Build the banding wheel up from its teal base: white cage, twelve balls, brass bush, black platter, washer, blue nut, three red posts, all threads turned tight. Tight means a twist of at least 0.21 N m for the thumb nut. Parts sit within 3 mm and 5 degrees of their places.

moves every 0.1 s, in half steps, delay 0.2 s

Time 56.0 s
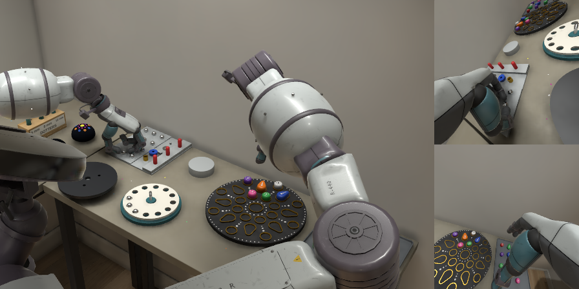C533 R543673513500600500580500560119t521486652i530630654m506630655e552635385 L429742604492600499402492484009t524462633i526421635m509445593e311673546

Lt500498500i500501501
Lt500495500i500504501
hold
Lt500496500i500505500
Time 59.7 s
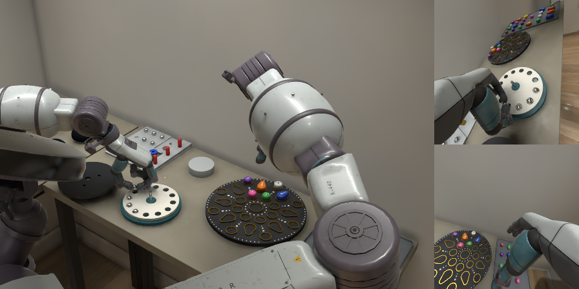C533 R543673513500600500580500560119t521486652i530630654m506630655e552635385 L445736550492600499401492485001t524457633i527427635m509445580e310674546

Lt500499500i500501500
Lt500501500i500499500
hold
Lt500501500i500499500
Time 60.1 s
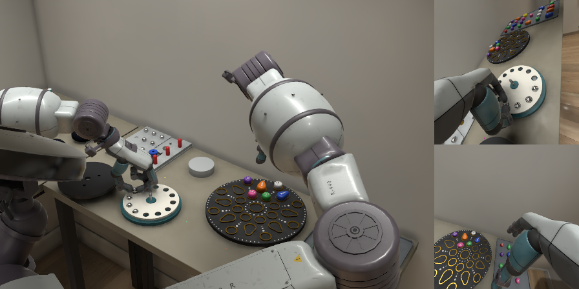C533 R543673513500600500580500560119t521486652i530630654m506630655e552635385 L445737550492600499401492485001t524458633i527427635m509445580e310674546

Lt500504500i499495500m500501505
Li499495500m500500507
Lm500501509
Lm500500507
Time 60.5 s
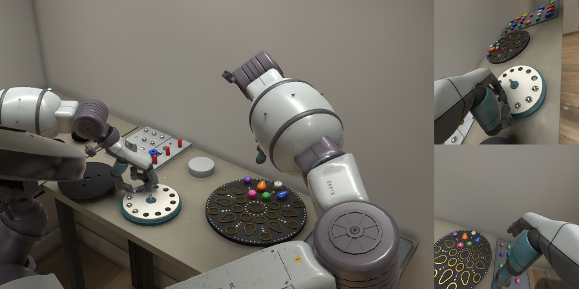C533 R543673513500600500580500560119t521486652i530630654m506630655e552635385 L445737550492600499401492485004t524460633i526424635m509446583e310674546

Lm500500505
L500498500
L500488500m500500502
L499476503
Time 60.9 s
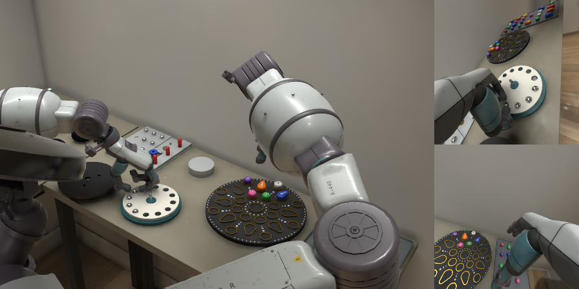C533 R543673513500600500580500560119t521486652i530630654m506630655e552635385 L445737550492600499401492485008t524462633i526422635m509446591e310674546

L498464520
L495462544
L490476572
L486494595
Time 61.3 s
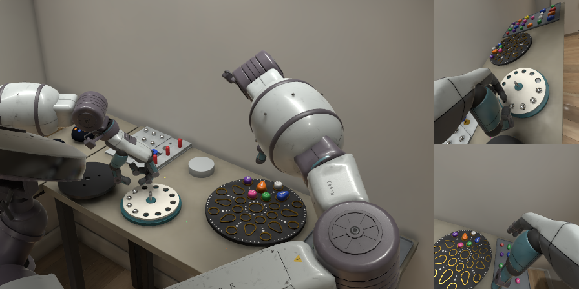C533 R543673513500600501580500560119t521486652i530630654m506630655e552635385 L445731553492600499401492485008t524462633i526422635m509446593e310674545

L487502606
L487504606
L487504606
L487502606
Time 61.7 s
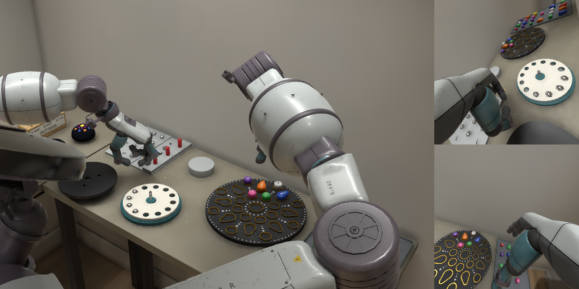C533 R543673513500600501580500560119t521486652i530630654m506630655e552635385 L442730570492600498401492485008t524462633i526422635m509446593e310674546

L487502606
L486504604e524478516
L487504597e527480517
L489506585e527480517
